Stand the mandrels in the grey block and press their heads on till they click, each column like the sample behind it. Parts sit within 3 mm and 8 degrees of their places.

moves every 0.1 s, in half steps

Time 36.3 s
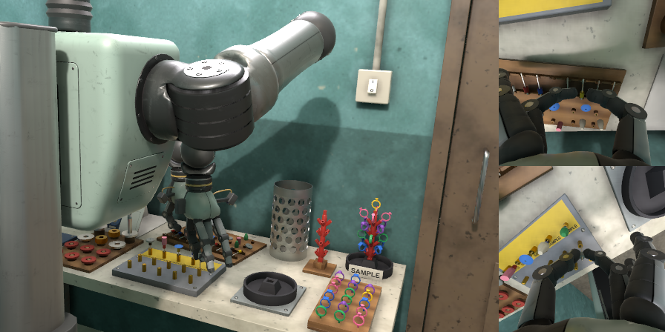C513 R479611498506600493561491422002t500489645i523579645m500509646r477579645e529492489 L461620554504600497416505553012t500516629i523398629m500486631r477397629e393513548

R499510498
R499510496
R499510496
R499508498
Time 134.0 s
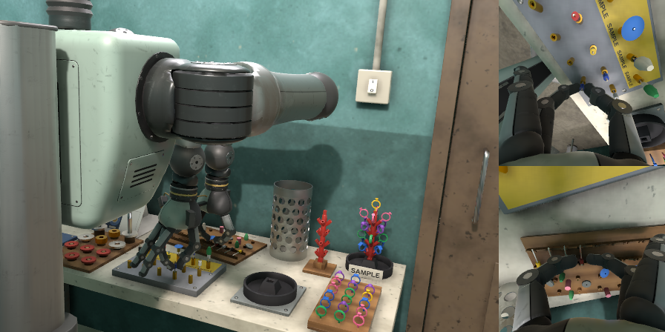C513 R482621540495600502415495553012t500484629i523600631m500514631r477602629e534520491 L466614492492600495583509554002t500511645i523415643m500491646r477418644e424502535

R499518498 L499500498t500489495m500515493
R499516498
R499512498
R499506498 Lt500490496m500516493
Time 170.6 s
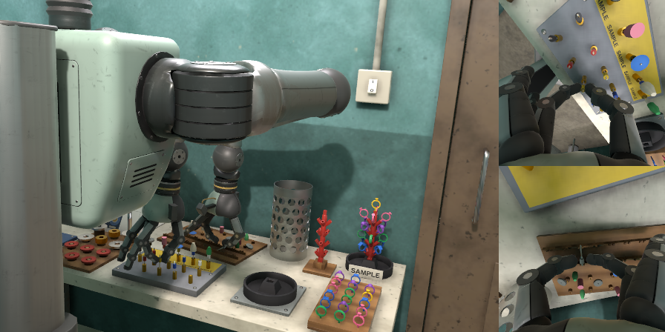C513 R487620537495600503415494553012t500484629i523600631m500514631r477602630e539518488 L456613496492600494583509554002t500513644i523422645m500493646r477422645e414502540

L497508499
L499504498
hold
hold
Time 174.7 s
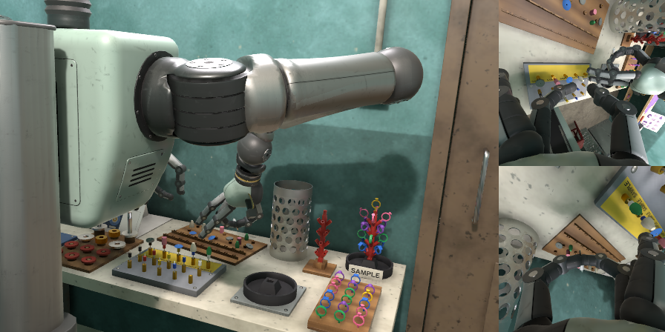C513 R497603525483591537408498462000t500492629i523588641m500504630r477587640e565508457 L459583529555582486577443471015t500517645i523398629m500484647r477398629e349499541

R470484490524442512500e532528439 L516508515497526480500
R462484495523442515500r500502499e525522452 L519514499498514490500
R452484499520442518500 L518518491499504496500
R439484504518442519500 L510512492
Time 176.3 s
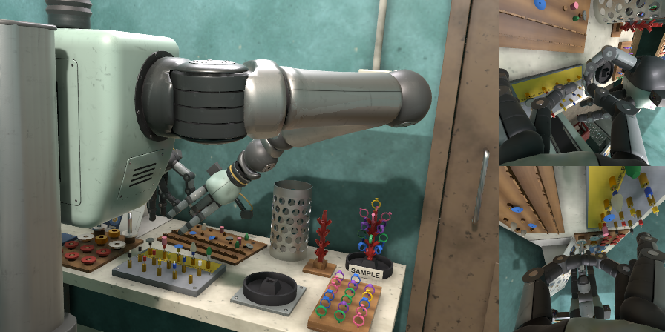C513 R472597527435571527462500407000t500492629i523586642m500504631r477584641e567516455 L466590530560576476568436464015t500517645i523398629m500484647r477398629e353506544

L512512493
L507506495
hold
hold
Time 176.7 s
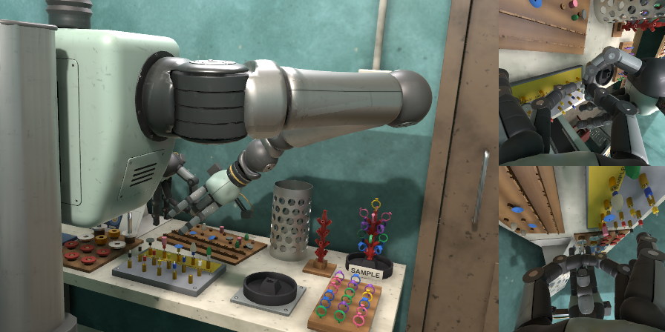C513 R472597527435571527462500407000t500492629i523586642m500504631r477584641e567516455 L468592529560576476568436464015t500517645i523398629m500484647r477398629e355507545

Lt500499500m500502500
Lt500495500m500505500
hold
Lm500505500
Lt500495500m500505500
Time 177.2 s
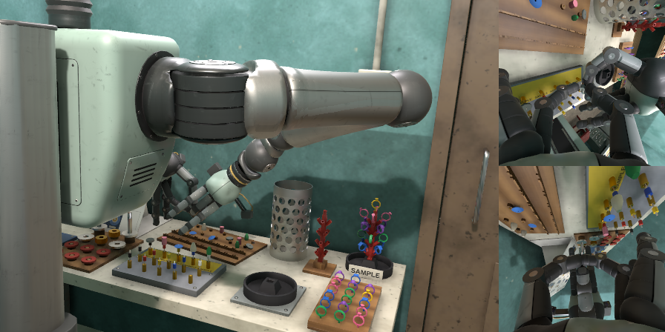C513 R472597527435571527462500407000t500492629i523586642m500504631r477584641e567516455 L468592529560576476568436464007t500514645i523398629m500489647r477398629e355507545

Lt500501500m500505500
Lt500499499m500502499
Lt500496498i500501501m500506497r500501501
Lt500492497i500503503m500510495r500506505
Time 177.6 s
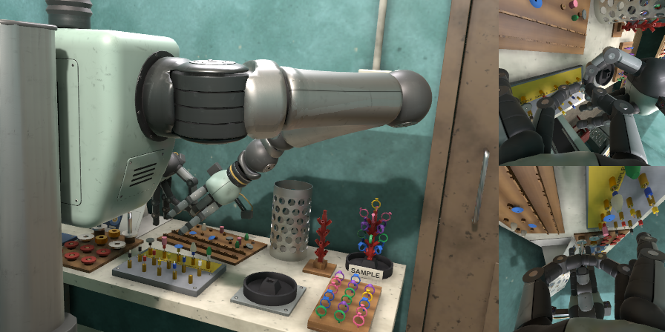C513 R472597527434571527462500407000t500492629i523586642m500504631r477584641e567516455 L468592529560576476568436464005t500513645i523398629m500491647r477398629e355507545

Lt500491496i500506505m500512494
Li500506505r500506505
Li500506505r500506505
Lt500492497i500506505r500507505
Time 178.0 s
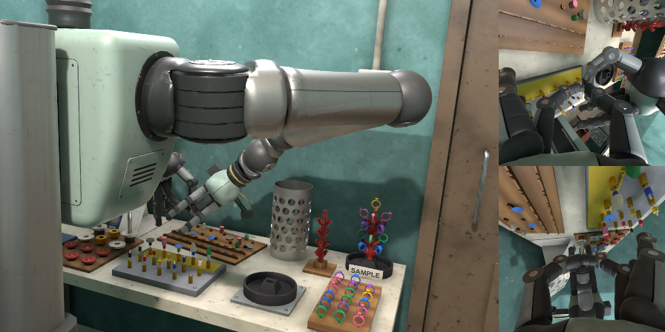C513 R472597527434571527462500407000t500492629i523586642m500504631r477584641e567516455 L468592529560576476568436464003t500512644i523404634m500492646r477404635e355507545

Li500507505r500507505
Li500507504r500507504
Rt500502499 Li500507504r500507504
Rt500501499m500499499 Li500507504r500506504
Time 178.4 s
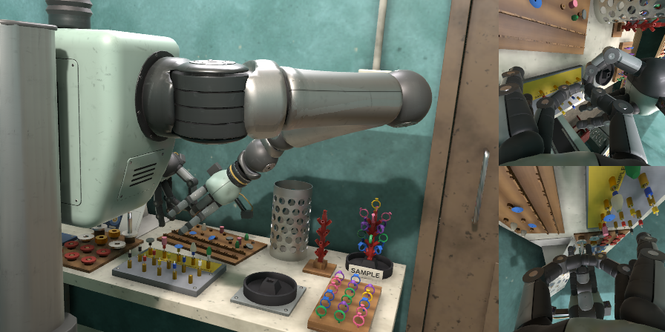C513 R472597527434571527462500407000t500492629i523586642m500504631r477584641e567516455 L468592529560576476568436464003t500512644i523412640m500492646r477413641e355507545

Rt500499500m500501500 Li500507504r500506503
Li500507504
Rt500498500m500501500 Li500506503r500502501
Rm500502500 Li500505502m500511495r500503501
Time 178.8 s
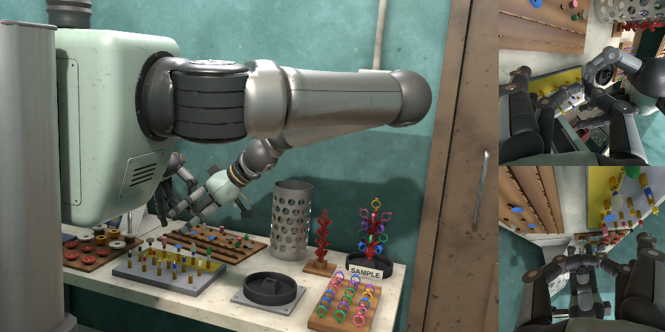C513 R472597527435571527462500407000t500490629i523586642m500505631r477584641e567516455 L468592529560576476568436464003t500512644i523420644m500492646r477419644e355507545

Rt500496500m500504500
Rt500493500i500505497m500508500r500506497
Ri500511493m500508500r500510494
Rt500496500i500511492r500511493
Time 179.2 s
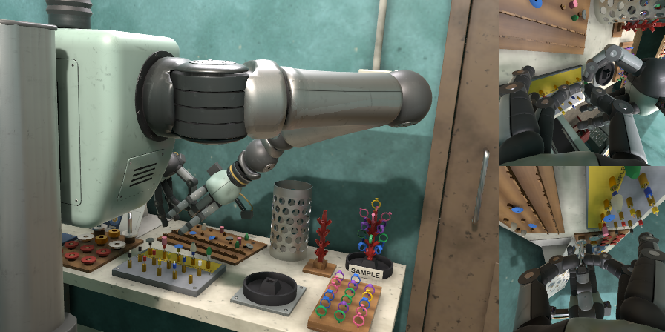C513 R472597527435571527462500407008t500485629i523590639m500511631r477589639e567516455 L468592529560576476568436464002t500512644i523423645m500492646r477422645e355507545

Rt500499500i500509493r500510493
Ri500507494m500501500r500507495
R503498497i500506495r500506496 L496498500
R519494488499504498500r500505496e507488485 L481488505503498501500
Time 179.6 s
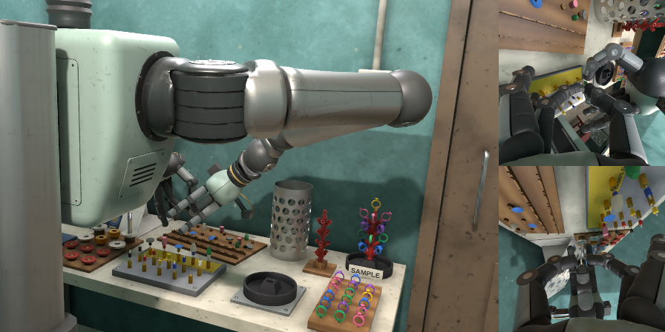C513 R472597527435571527462500407012t500484629i523600631m500514631r477599632e567516455 L468592529560576476568436464002t500512644i523423645m500492646r477422645e355507545

R536492482499512496500 L461478510504496505500
R549494483495526491500i500501499 L443476509504488511500
R553498488489542487500r500503498 L434484501506478515500
R551504498485554484500r500503498 L441494486507470523500e482466487
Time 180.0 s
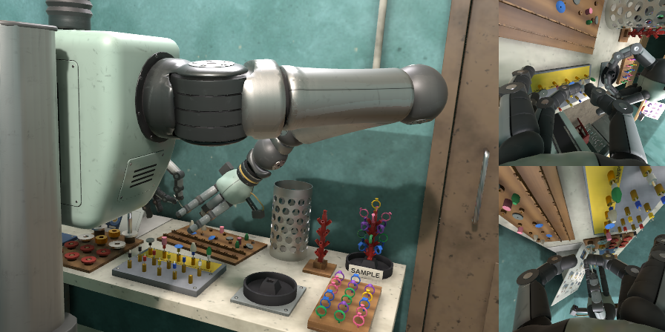C513 R482596524445576535445498417012t500484629i523602630m500514631r477600631e570514446 L457588531556581485575442469002t500512644i523423645m500492646r477422645e345503541

R550508507481560484500t500498500m500502500 L454500468505462530500
R546514515478562487500t500496500m500503500 L477508445503454535500
R539516519479564489500m500503500e474474555 L496518427502450540500
R532516522477560491500r500501499 L515522422500452539500
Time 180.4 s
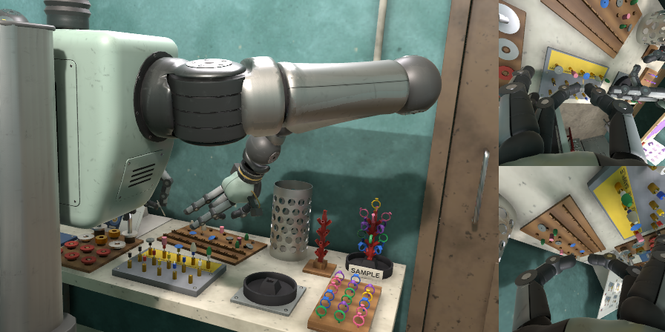C513 R493599527472586542413495451017t500482629i523602629m500516631r477601630e567509452 L450590521536593502593464496002t500512644i523423645m500492646r477422645e361492543

R527516522478558493500t500499500 L528524417496452536500e698470504
R523516526478560498500 L543530411492452535500e704492485
R519520527475562501500r500502498 L559536407488450537500
R518522530475562503500 L569538412487454533500
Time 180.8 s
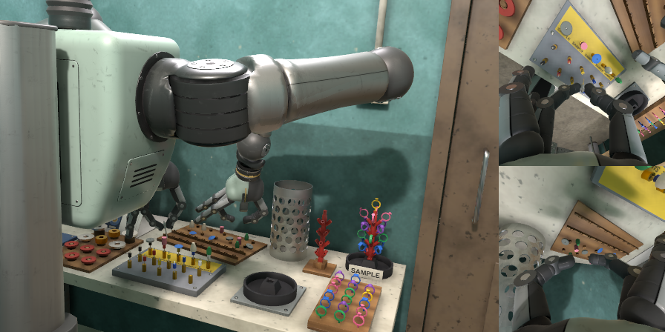C513 R499604533491594534400492496019t500481629i523602629m500517631r477601631e559507466 L459597502508600505594491532002t500512644i523423645m500492646r477422645e405489540

R515522533476564505500 L577536422484460525500
R508526533476564509500 L568532442487472518500
R503528535479564512500 L550524464493484509500
R496528534482562513500e462526542 L528524483495492504500
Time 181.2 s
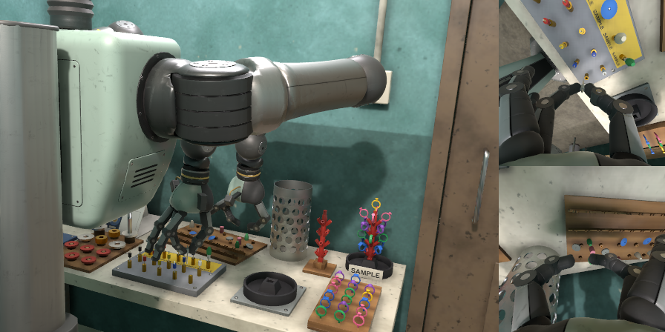C513 R502610540497598519412488545019t500481629i523602629m500517631r477601631e551511477 L474604489492600496585509553002t500512644i523423645m500492646r477422645e427499532

R489528532484558515500 L509526495498496501500
R484526525488548513500 L499518498
R481526518492536512500
R485524510497522508500 L497500499
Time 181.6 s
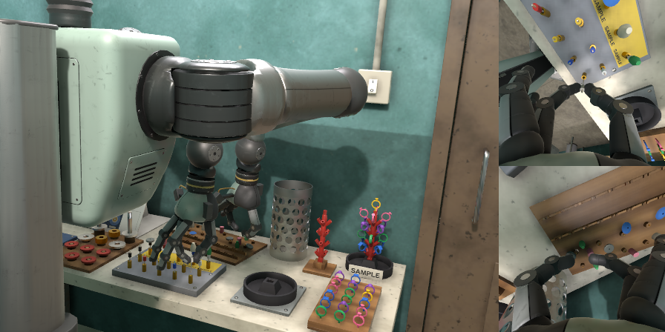C513 R499616546492599511436487575019t500481629i523602629m500517631r477601631e545517483 L475608489492600495584510554002t500512644i523423645m500492646r477422645e430501531

R493526503
R497520499
hold
hold
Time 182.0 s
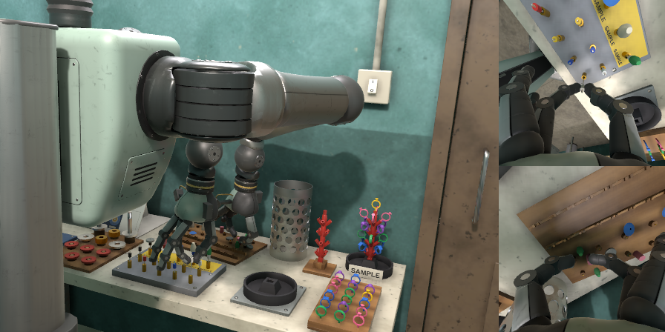C513 R499620547491599511438486578019t500481629i523602629m500517631r477601631e545521484 L475609489492600495584510554002t500512644i523423645m500492646r477422645e430501531

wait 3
L497498499
hold
hold
L497500499
L497502499
L497506499
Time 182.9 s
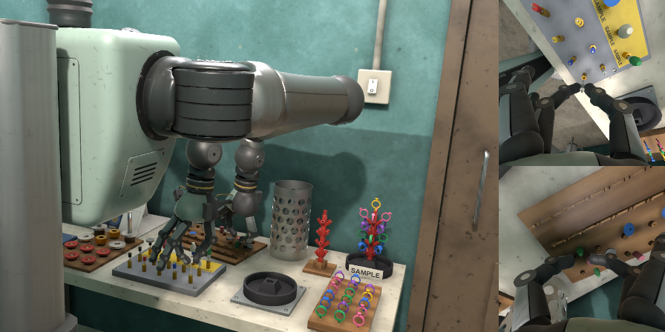C513 R499620547491599511438486578019t500481629i523602629m500517631r477601631e545520483 L475609489492600495584510554002t500512644i523423645m500492646r477422645e430502531

L497508499
L497508499
L497510499
L497510497
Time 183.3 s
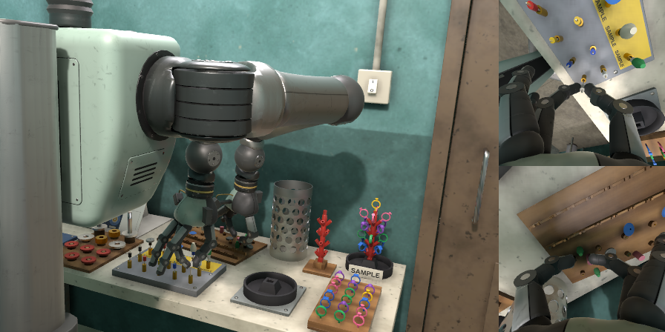C513 R499620547491599511438486578019t500481629i523602629m500517631r477601631e545520483 L475611489492600495584510554002t500512644i523423645m500492646r477422645e430503531

L497510497
L497510499
L497510499
L499510498
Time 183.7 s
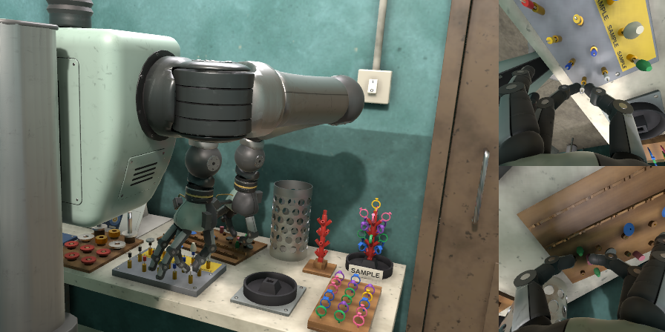C513 R499620547491599511438486578019t500481629i523602629m500517631r477601631e545520483 L475614489492600495584510554002t500512644i523423645m500492646r477422645e431505531

hold
hold
hold
Lt500493497m500509496r500501500
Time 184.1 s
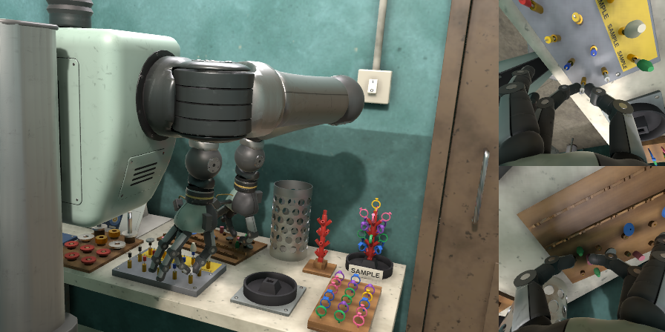C513 R498620547491599511438486578019t500481629i523602629m500517631r477601631e545520483 L475614489492600495584510554002t500512644i523423645m500492646r477422645e431506531

Lt500497499m500504499
Lt500501500m500499500r500499500
Lr500499500
Lt500501500
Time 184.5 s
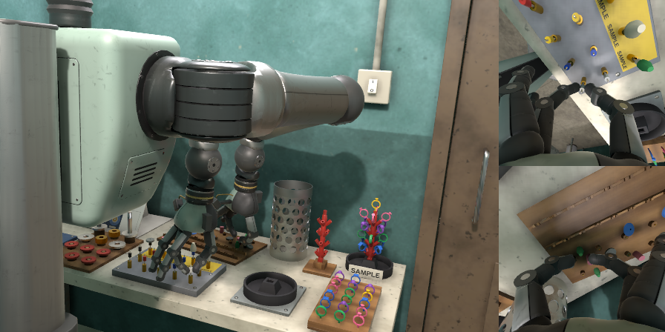C513 R499620547491599511438486578019t500481629i523602629m500517631r477601631e545520483 L475614489492600495584510554006t500513645i523423645m500490646r477421645e431505531

Lt500501500m500500499
Lt500503500m500498500
Lt500505500m500496500
Lt500504500
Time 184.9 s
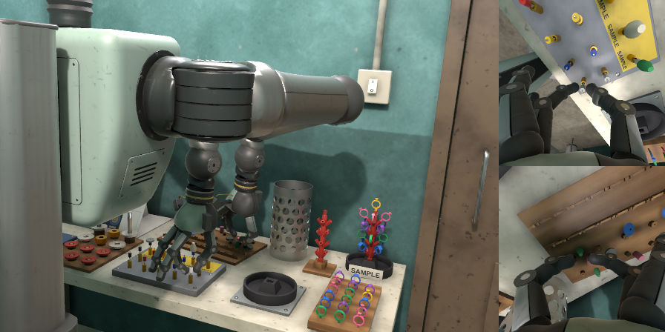C513 R499620547491599511438486578019t500481629i523602629m500517631r477601631e545520483 L475614489492600495584510554011t500516645i523423645m500488646r477421645e431506531

Lt500502500i500489494m500496500r500489494
L497498499i500483491r500485491
L497476499r500481488
L497448499i500488492r500486490
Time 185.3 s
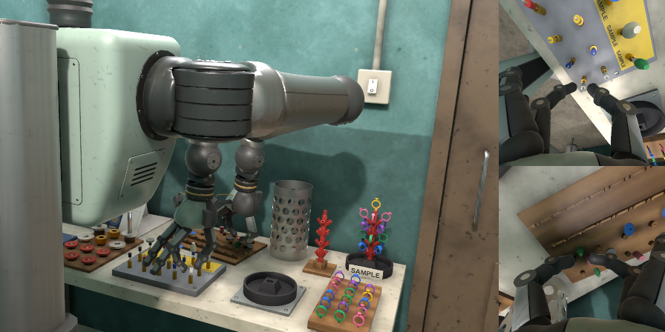C513 R499620547491599511438486578019t500481629i523602629m500517631r477601631e545521483 L475611489492600495584509554015t500518645i523407637m500485646r477405635e430504531

L497436499i500490492r500491493e483452500
L497442499i500492493r500495496
L497462499i500494495r500497497
R497498499 L497484499
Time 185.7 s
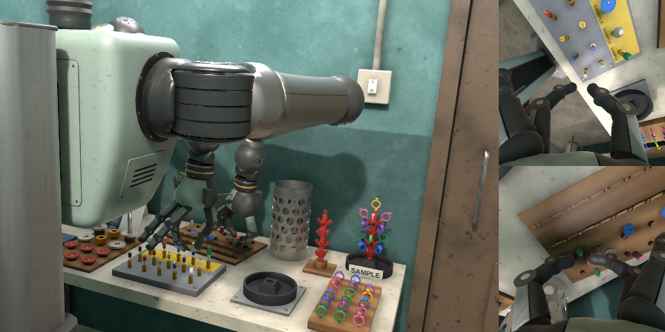C513 R498620547491599511438486578019t500481629i523602629m500517631r477601631e545521483 L475601488492600495584509554015t500518645i523398630m500484646r477399630e427496531

Lr500499499
hold
hold
Lt500506502m500494502
Lt500522506m500477505
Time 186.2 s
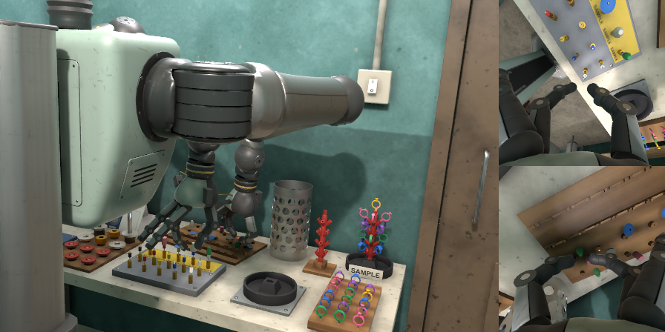C513 R498620547491599511438486578019t500481629i523602629m500517631r477601631e545521483 L475601489492600495584510554017t500518645i523397629m500484647r477397629e427496531

Lt500540505m500458504
Lt500548500m500450499
Lt500542495m500462495
Lt500526494
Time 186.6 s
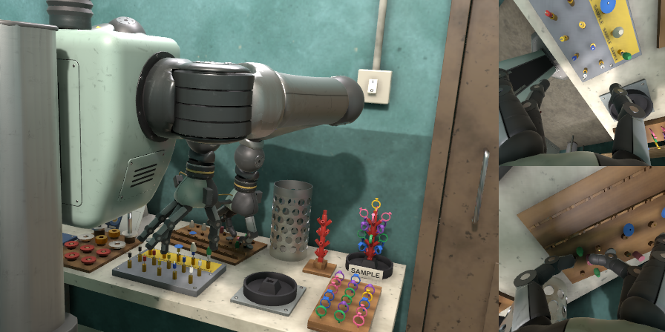C513 R498620547491599511438486578019t500481629i523602629m500517631r477601631e545521483 L475601489492600495584510554110t500562649i523397629m500434649r477397629e428496531

Lt500514495
hold
hold
R497504499500502500500 Lm500499500
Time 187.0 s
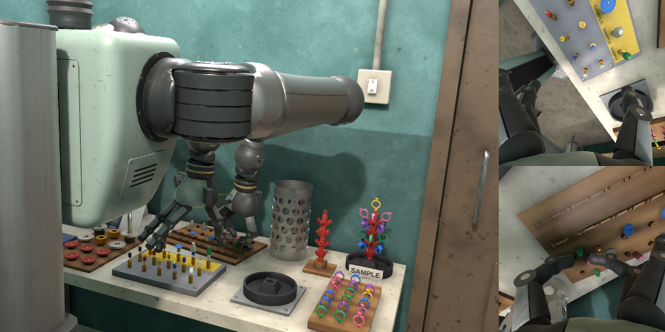C513 R498620547491599511438486578019t500481629i523602629m500517631r477601631e545521483 L475601489492600495584510554126t500574645i523397629m500427646r477397629e428496531

R495512498 Lt500501500
R495516498
R497516499
R500512500
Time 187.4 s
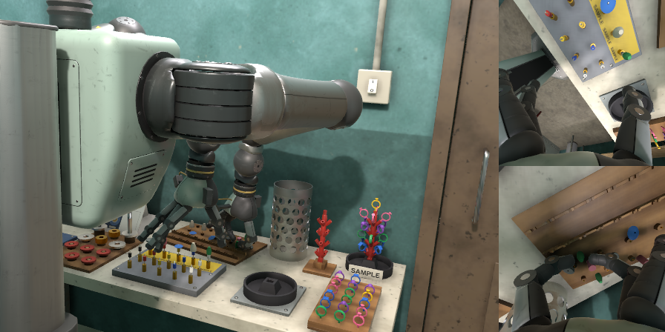C513 R498624546491599511439486578019t500481629i523602629m500517631r477601631e544523484 L475601489492600495584510554126t500576645i523397629m500426646r477397629e428496531

R499506498
hold
hold
Rt500501500m500499500r500502498
Rt500505500m500495500
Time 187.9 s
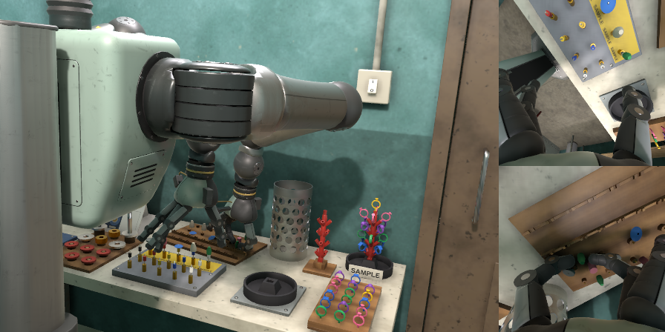C513 R498625546491599511439486578018t500481629i523602629m500517631r477601631e544524484 L475601489492600495584510554126t500575645i523397629m500426646r477397629e428496531

hold
Rt500505500m500495500
Rt500504500m500495500
Rt500503500m500495500
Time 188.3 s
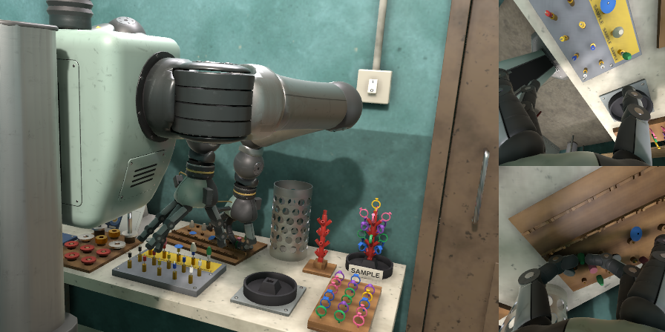C513 R498625546491599511439486578008t500486629i523602629m500511631r477600631e544524484 L475601489492600495584510554126t500575645i523397629m500426646r477397629e428496531

Rt500499500m500499500
Rt500500498i500499501m500497497r500501499
Rt500502497i500494505m500494495r500498501
Rt500504497m500493495r500495504
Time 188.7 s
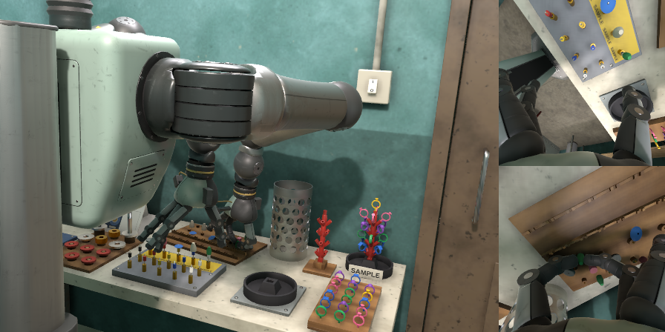C513 R498625546491599511439486578006t500486628i523600632m500509629r477598634e544524484 L475601489492600495584510554126t500575645i523397629m500426646r477397629e428496531

Ri500494505m500494497r500494505
Rt500504498i500494505m500494498r500495504
Ri500493505r500496502
Rt500505498i500493505r500497502
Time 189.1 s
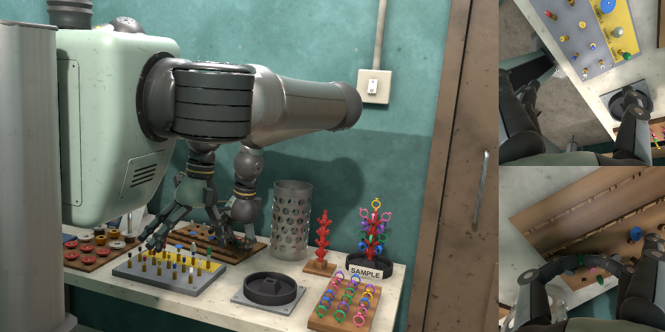C513 R498625546491599511439486578005t500486628i523592638m500509630r477591639e544524484 L475601489492600495584510554126t500575645i523397629m500426646r477397629e428496531

Ri500493504m500494497
Ri500493504r500494504 Lt500499500m500501500
R498500501t500505498i500494504m500493497r500495503 L490496502500494500500t500495500m500505500
Ri500493504r500496502e492494507 L479492506499484498500t500492500m500508500
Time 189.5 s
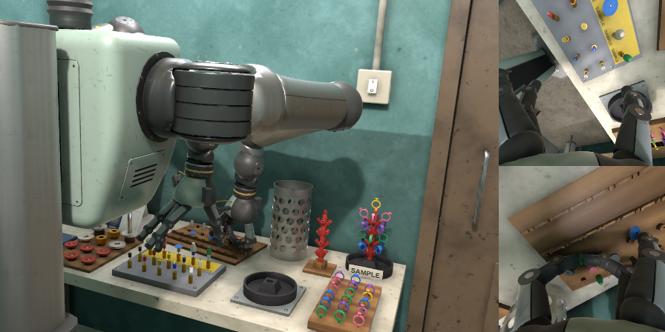C513 R498625547491599511439486578004t500487628i523586641m500509630r477589640e544524484 L474600489492600495582510557125t500572645i523397629m500429647r477397629e427496531

L473490513499474498500t500490500m500510500
Ri500497501r500495503 L468490518497468499500t500490500m500510500
Ri500497501r500494503 L469490525497464497500t500491500m500511500
L471490530497460497500t500493500m500511500
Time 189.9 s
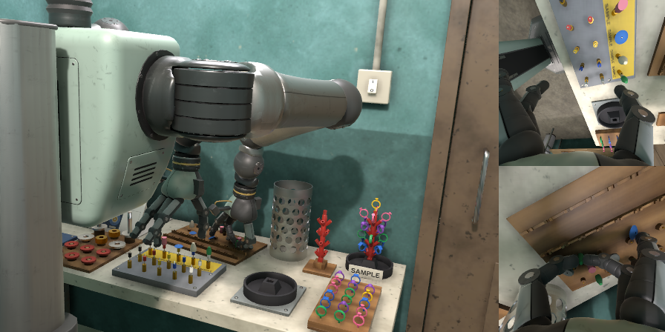C513 R498624547491599512439485578004t500487629i523584642m500509630r477587641e544523484 L468598494496600491565509575101t500561646i523397629m500442647r477397629e417496537

Rt500505497i500494503 L472492534499458496500t500494500m500511500
Ri500494503r500494503 L474494538499456496500t500494499m500511500
Rr500494503 L476496539499456498500t500493499m500511496
R499500498 L479496540499458498500t500493499m500511492
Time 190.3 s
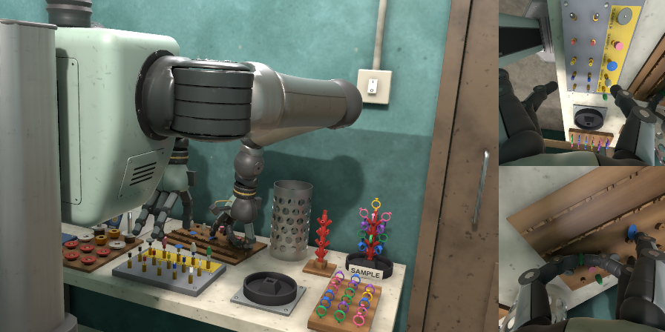C513 R498624547491599512439485578004t500487629i523582643m500509630r477582643e544522484 L462597502502599490537509593080t500554645i523397629m500456645r477397629e404498543

R503480497 L480496544499458496500t500492500m500511488
R506454493497498497500 L481498546499458496500t500491498m500510487
R508420488499492498500 L481498546500458496500t500491495m500510491
R512398476500484500500 L484498547501458497500t500490492m500510495
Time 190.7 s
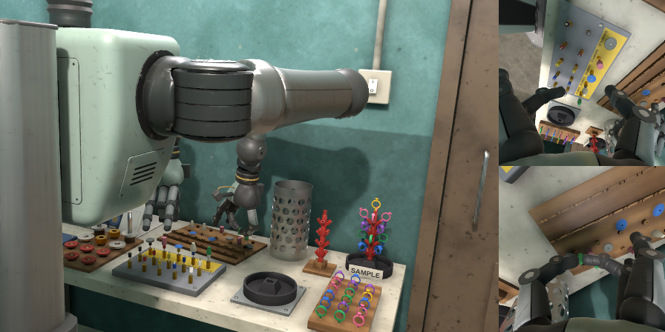C513 R500612545491599511436486575004t500487629i523578645m500509630r477578645e546517482 L459597513508599490505509599057t500545643i523397629m500470631r477397629e391500546

R514390463500478500500 L487500550501458497500t500491490m500511499e456502504
R507390450500474500500e526432462 L488502554501458497500t500490488m500505500
R498396439498468501500e519422461 L488502558500458496500t500490491m500505500
R489402427497462499500e519420454 L486504565502458495500t500491494m500504500
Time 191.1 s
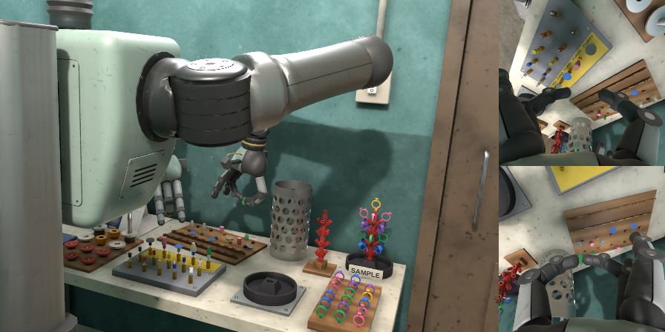C513 R501589533489599509421486559004t500487629i523578645m500509630r477578645e553502473 L456598526513599494473509596036t500532630i523397629m500478631r477397629e381501547

R477424412497456499500e517440455 L488508569503460497500t500493498
R469440403498450501500e516458458 L492508574503460497500t500494500
R462466401498450501500e515478466 L494510575502468499500t500494501
R455492404498450501500e508492482 L496510574502478499500t500495501
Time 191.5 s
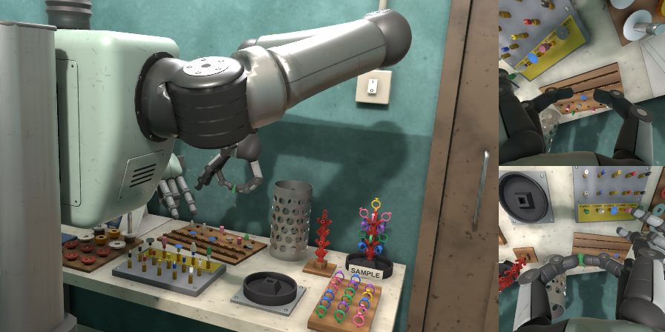C513 R494578513487599505405486527004t500487629i523578645m500509630r477578645e557492463 L455600543516599499449509585026t500525629i523397629m500481631r477397629e375504548

R451524416498452501500e501504502 L499514575502488499500t500496500
R447550428498456501500e490522525 L501516577t500500499m500502499
R448576447498462501500e486538542 L505518575t500499499i500503503m500505498r500503503
R452594465498468501500 L508522576t500499500i500499500m500501500r500500501
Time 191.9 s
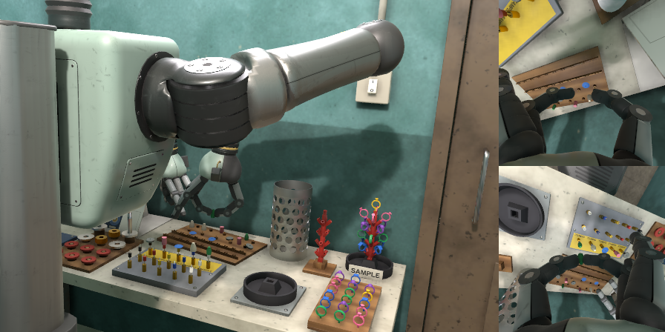C513 R483591499487599500401487496004t500487629i523578645m500509630r477578645e556495467 L455604560516599500446509584022t500523629i523398630m500483630r477398630e375506548

R462594480498478501500 L512526572t500499500i500500501m500501500
R471582492500486500500 L518528570t500498500i500499499m500497501r500499499
R484560497503492501500e491556523 L523530562
R495540498 L525532550
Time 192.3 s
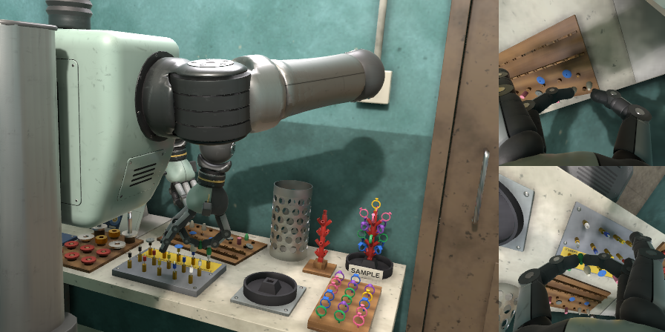C513 R478608498486599498402486486004t500487629i523578645m500509630r477578645e552508476 L460611575516599500446509584022t500521629i523398629m500481630r477399631e383511549

R501520497 L525530538r500498498
R499506498500500500500 L523526526
R497498499 L516522515
L508520505
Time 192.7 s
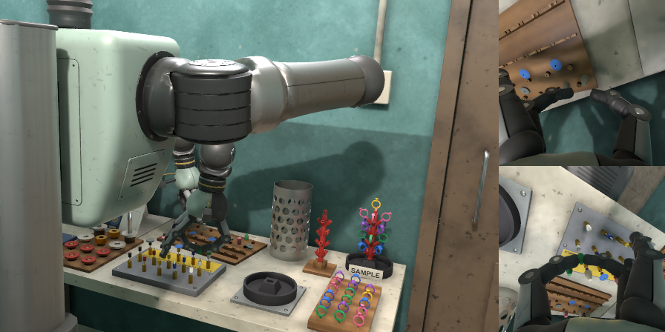C513 R478610498486599498402486486004t500487629i523578645m500509630r477578645e552511476 L464617581516599500446509584022t500521629i523397629m500481630r477399631e392516548

R499498498 L503518501
L499518498
L499510498
L499502498
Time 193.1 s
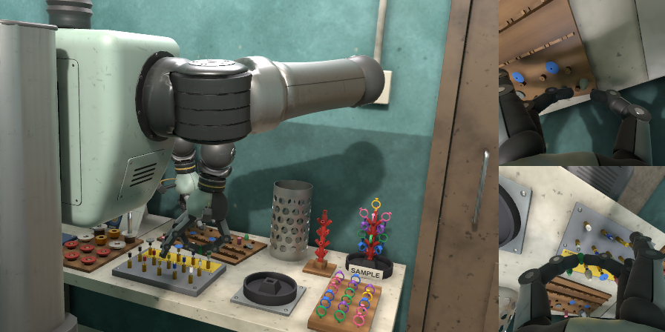C513 R478610498486599498402486486004t500487629i523578645m500509630r477578645e552511476 L465620581516599500446508584022t500521629i523397629m500481630r477399631e393518548

hold
hold
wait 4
R499500498t500506496m500491495 L501498497
R501504497
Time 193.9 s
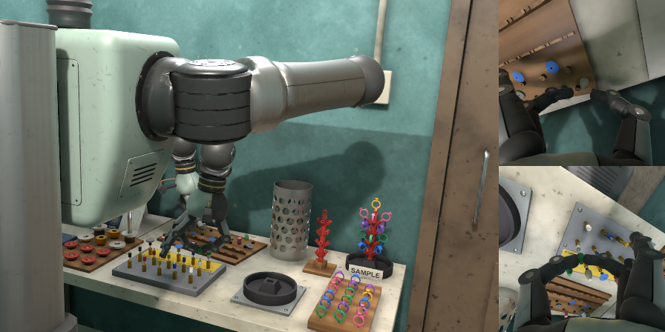C513 R478610498486599498402486486004t500487629i523578645m500509630r477578645e552511476 L465620581516599500446508584022t500521629i523397629m500481630r477399631e393518548

R501508497 L499498496
R501508497
R499508496
R499508496
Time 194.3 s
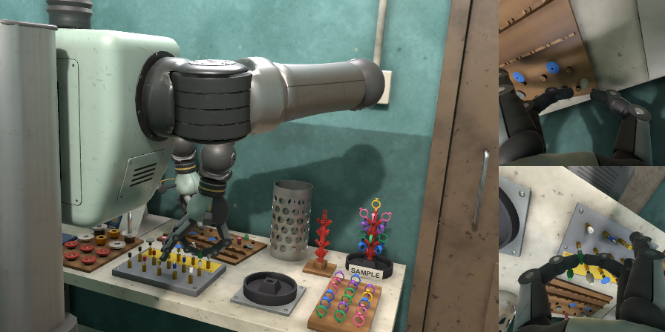C513 R478612497486599498402486486004t500487628i523578645m500509630r477578645e552512476 L465620581516599500446508584022t500521629i523397629m500481630r477399631e393518548

R499508498
R499506498
R499506498
R499506498
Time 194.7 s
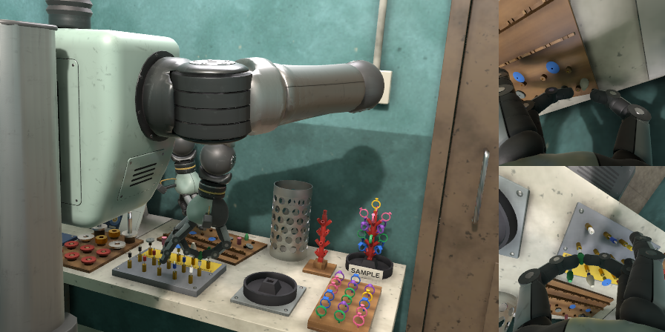C513 R478613498486599498402486486004t500487628i523578645m500509630r477578645e552513476 L465620581516599500446508584022t500521629i523397629m500481630r477399631e393518548

R499506498
R499498498
hold
hold
